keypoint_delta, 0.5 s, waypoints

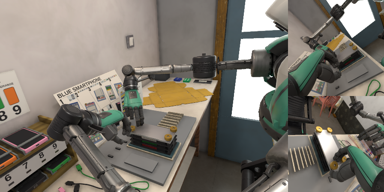R -58 387 656, -1 100 0, 16 0 -99, 35, tips 15 21 124, 23 71 125, 6 72 125, -10 41 66, -21 39 59. L -97 327 461, 16 94 31, -46 35 -82, 17, tips 15 -31 125, 23 -63 125, 6 -63 125, -10 -41 66, -21 -39 59. Base. Camera 494, -3 38 92, 100 9 0

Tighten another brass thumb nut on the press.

R500502501501499491498499509t500505500i500496500m500495500r500501499l500500500 L500500500498501497502498504t500500500i500500500m500501500r500501499l500500500 B500500500
